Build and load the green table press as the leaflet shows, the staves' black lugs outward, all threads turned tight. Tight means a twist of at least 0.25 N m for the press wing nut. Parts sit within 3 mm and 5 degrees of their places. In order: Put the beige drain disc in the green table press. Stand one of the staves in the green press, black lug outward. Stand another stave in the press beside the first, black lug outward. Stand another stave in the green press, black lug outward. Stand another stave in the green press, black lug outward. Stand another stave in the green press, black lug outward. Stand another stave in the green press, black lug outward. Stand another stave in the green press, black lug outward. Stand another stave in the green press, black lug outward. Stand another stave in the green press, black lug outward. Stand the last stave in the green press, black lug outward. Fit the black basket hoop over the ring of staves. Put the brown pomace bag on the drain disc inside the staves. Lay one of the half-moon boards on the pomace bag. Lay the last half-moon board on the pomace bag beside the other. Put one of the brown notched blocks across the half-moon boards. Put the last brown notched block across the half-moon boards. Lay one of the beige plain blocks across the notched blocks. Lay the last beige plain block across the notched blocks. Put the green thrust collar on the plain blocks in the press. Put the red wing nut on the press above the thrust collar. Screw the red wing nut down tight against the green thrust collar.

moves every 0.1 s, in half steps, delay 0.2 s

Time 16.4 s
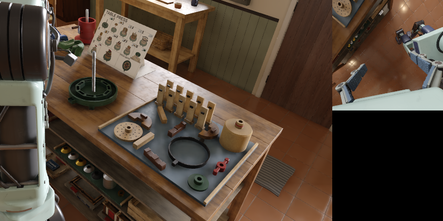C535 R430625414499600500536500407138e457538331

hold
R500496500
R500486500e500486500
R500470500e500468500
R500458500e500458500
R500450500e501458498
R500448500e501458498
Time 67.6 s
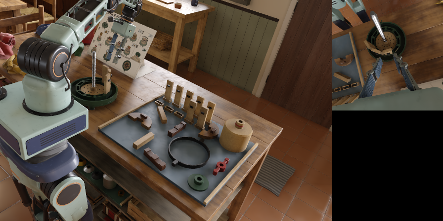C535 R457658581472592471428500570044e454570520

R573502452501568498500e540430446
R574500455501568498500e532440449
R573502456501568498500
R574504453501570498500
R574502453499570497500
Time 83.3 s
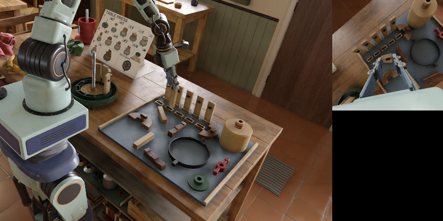C535 R526648522534592517543501410035e447523485

R383458521497538501500e395486479
R381456520498538499500e409488469
R375454522498540499500e409492467
R375452524498540499500
R374452526498540499500
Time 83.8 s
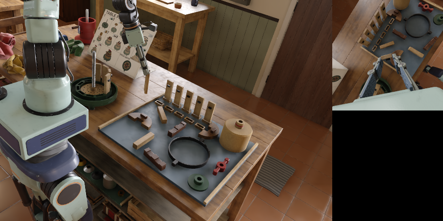C535 R494637528538593504510500401035e418518480

R375454524498540499500
R373452523498540499500
R371452527498542499500
R371454527498542499500
R372460534500542500500
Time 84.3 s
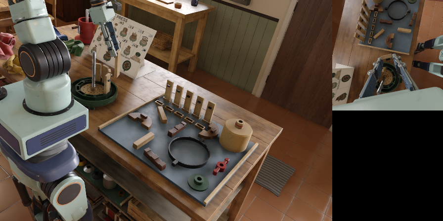C535 R460624535537592491474501403035e397519472

R373466541500542500500
R383484559499540502500
R393508581499538502500
R428542595500532500500e474592600
R462572602500526500500
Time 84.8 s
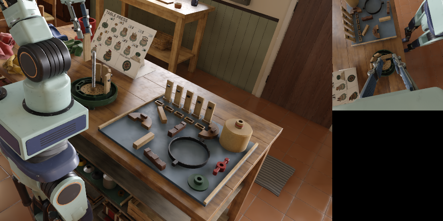C535 R427616546531592477440501420035e383529477

R490596599502524501500
R509606592502524501500
R519612579502524501500
R521618569504524502500
R518606548504516502500
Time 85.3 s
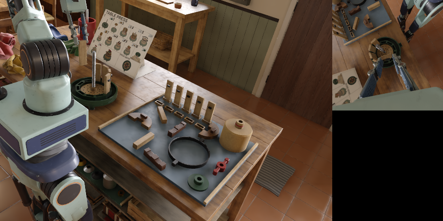C535 R420637571525592469423500437035e383555505

R510584522502508501500
R503552508
R501522503
R502504501502500501500
R500500500
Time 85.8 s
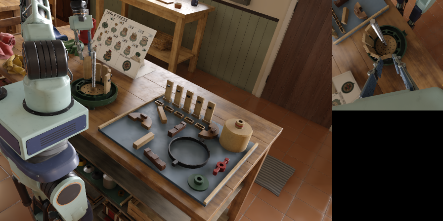C535 R423659579522592467416500445035e392574518

hold
R501504503
R502506505498502499500
R502508505
R501508503
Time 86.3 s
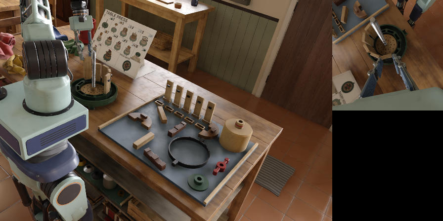C535 R423659580521592467416500445035e392574518

R500510500
R500514500
R500512500
R500506500
hold
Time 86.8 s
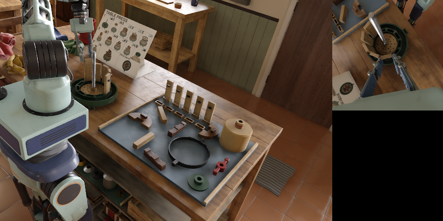C535 R424662580521592466416500446035e393577520

hold
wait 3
R498498504
hold
hold
hold
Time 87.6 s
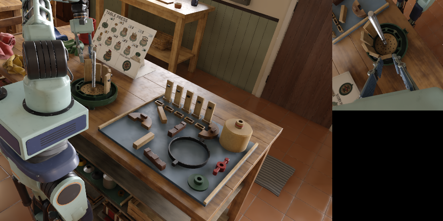C535 R424663580521592466416500446035e393577520

R500510500
R500518500
R500522500
R499520502
R499514502
hold
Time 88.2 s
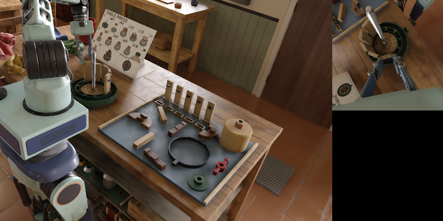C535 R424666580521592466416500446035e393578520

hold
R499502502501500503510
R499502502501500503506
hold
hold
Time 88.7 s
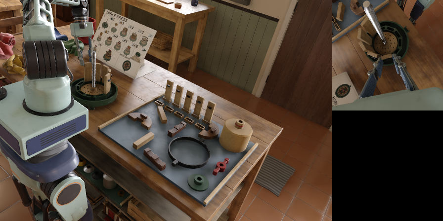C535 R423667580521592466416499446041e394580520

R498488504
R495468511
R491454516
R490452517
R492464514
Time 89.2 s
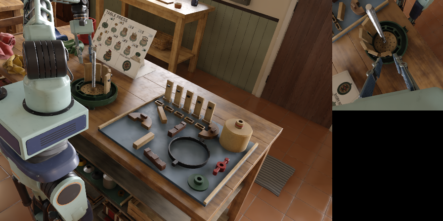C535 R423663582520592467416499446041e395579520

hold
hold
hold
R500500500
R520498496500490500513e487496494
R553498489500474500500e477478483
